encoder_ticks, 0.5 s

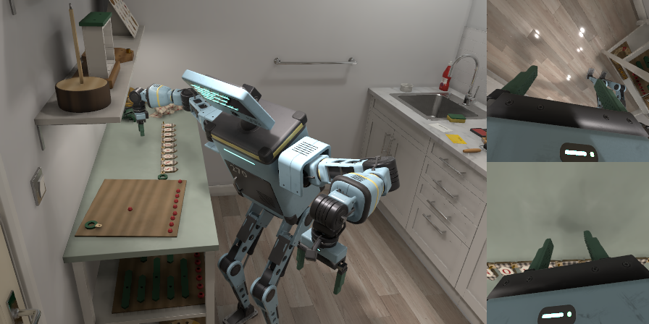R joints 105 114 -87 58 98 -86 -33, 97 -841 64, -2 0 -100, -40 -92 1, 60. L joints 17 114 12 85 114 -92 0, 428 579 214, 0 0 -100, 0 -100 0, 110. Torso joints 396. Base. Camera 1156 999 977, -63 -62 -47, -71 70 4
3243,3350,1054,2704,3165,1070,1669,60,2240,3346,2181,3018,3340,1003,2053,110,396,0,0,2048

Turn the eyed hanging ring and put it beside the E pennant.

3238,3362,1061,2771,3163,1075,1735,60,2240,3346,2181,3018,3340,1003,2053,110,396,0,0,2048
